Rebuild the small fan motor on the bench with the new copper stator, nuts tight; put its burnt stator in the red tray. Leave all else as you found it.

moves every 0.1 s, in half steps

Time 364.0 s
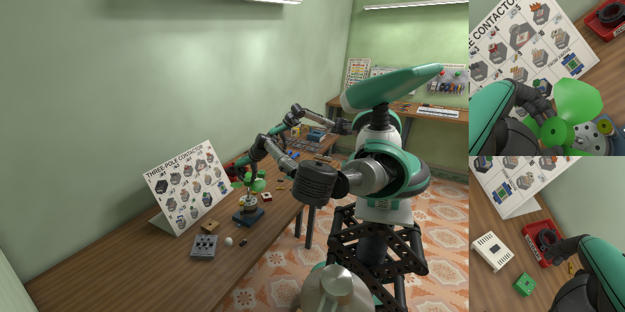C526 R555638562499600500401500512088t515495625i524598625m507598626r490540566l479539559e650625592 L514640483503600497578496438031t514477625i525430625m507432625r490457556l478458551e551583386

L500518500
L500516500
L500518500
L500520500
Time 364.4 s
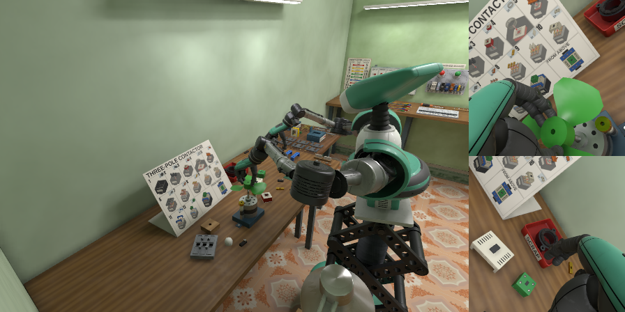C526 R555639562500600500401500512088t515495625i524598625m507598626r490540566l479539559e650625592 L514644483503600496579495439031t514477625i525430625m507432625r490457556l478458551e550583387

hold
L502504500
hold
hold
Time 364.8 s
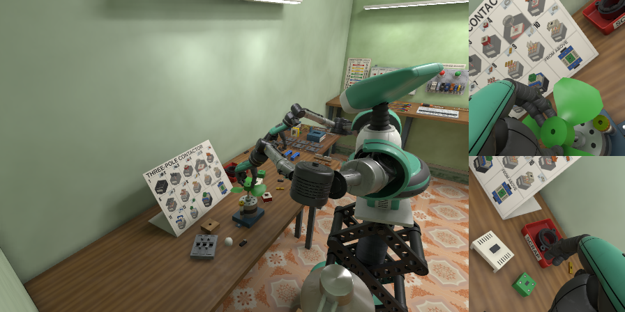C526 R555639562500600500401500512088t515495625i524598625m507598626r490540566l479539559e650625592 L514646483503600496579495439031t514477625i525430625m507432625r490457556l478458551e550584387

L500510498
L500520500
L500526500
L500524500
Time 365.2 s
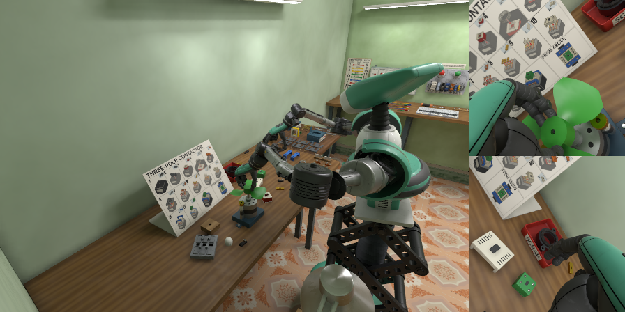C526 R555639562500600500401500512088t515495625i524598625m507598626r490540566l479539559e650625592 L514650483503600496579495439031t514477625i525430625m507432625r490457556l478458551e550585387

L500514500
hold
L500500500
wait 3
L500504500
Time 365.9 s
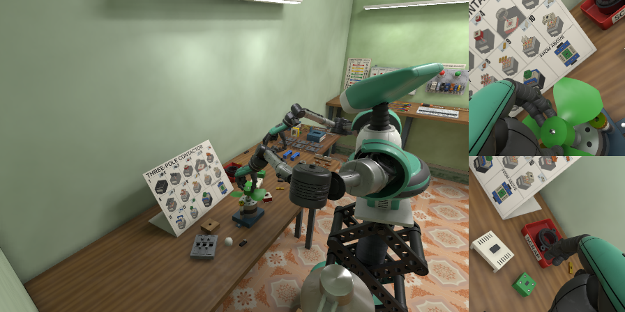C526 R555639562500600500401500512088t515495625i524598625m507598626r490540566l479539559e650625592 L514651483503600496579495439031t514477625i525430625m507432625r490457556l478458551e549586388

L500508500
L500508500
hold
hold
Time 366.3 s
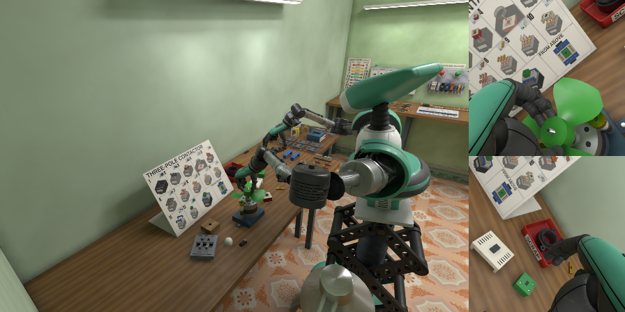C526 R555639562500600500401500512088t515495625i524598625m507598626r490540566l479539559e650625592 L514653483503600496579495439031t514477625i525430625m507432625r490457556l478458551e549586388

hold
Rt505503500i500503499m500501500
Rt533522500i501510497m499510499r500499505l500500501
Rt555550487i502529486m499523498r498509535l499500516
Rt551574468i503537477m498540487r494552553l492521540
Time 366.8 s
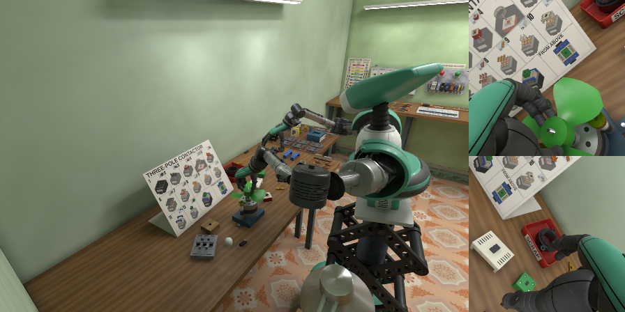C526 R555639562500600500401500512080t549516625i525611621m506609625r490538577l478538564e650625592 L514653483503600496579495439031t514477625i525430625m507432625r490457556l478458551e549586388

Rt516582454i502528480m498542479r492596530l483565536
Rt485563461i501514488m499525485r495588500l481579509
Rt481532480i500508492m500511491r499550482l487560485
Rt489509496i500503497m500500499r500513491l497521488
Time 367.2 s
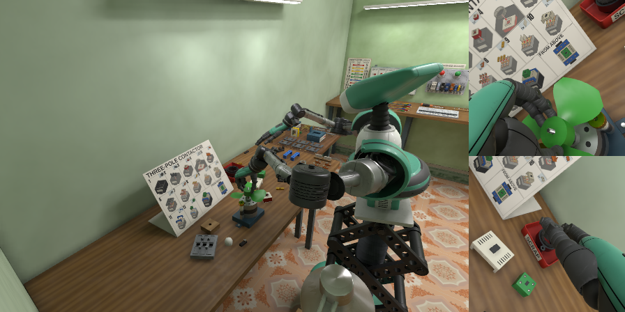C526 R555639562500600500401500512029t561601575i527642599m505649606r483637605l459618589e650625592 L514653483503600496579495439031t514477625i525430625m507432625r490457556l478458551e549586388

Rt496496507i501494506m500475515r500493505l500504496
Rt492489514i502485513m500420513r503450517l502482512
Rt484483516i502474519m501397473r506408492l511438510
Rt476484512m501423445r506415452l517421478
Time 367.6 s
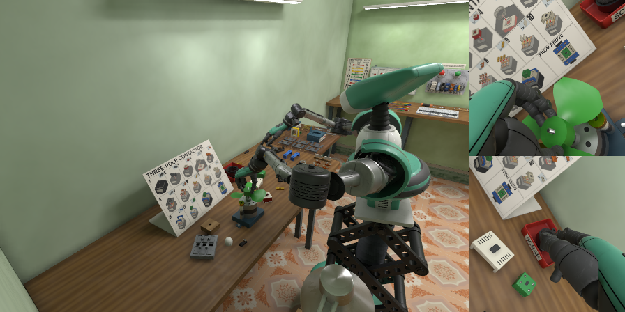C526 R555639562500600500401500512000t548588592i529622615m505551603r489562612l467576604e650625592 L514653483503600496579495439031t514477625i525430625m507432625r490457556l478458551e549586388

Rt481490505r503454439l513443455
Rt490494501i500492504m500496479r501491461l508481458
Rm500500493l503499482
Rt500498499m500501494r500500497l501501495
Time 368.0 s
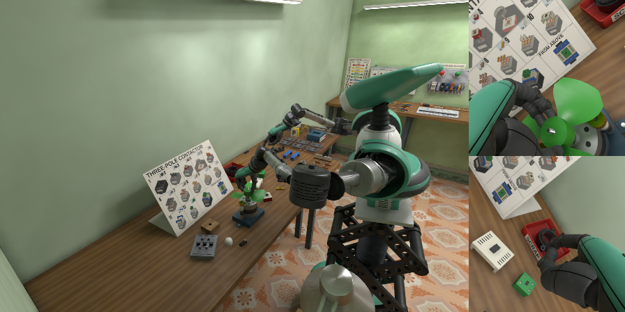C526 R555639562500600500401500512000t533580594i529611621m505539567r490537560l478537557e650625592 L514653483503600496579495439031t514477625i525430625m507432625r490457556l478458551e549586388

R498502486500494504500t500498500l501500497 Lt502491498i499505499m500504499
R493504458498486508500 Lt500499500i500501500m500501500
R488508428496478514500 Lt500501500i500499500m500499500
R481510403497472520500 L500498498t500501500i500498500m500498500
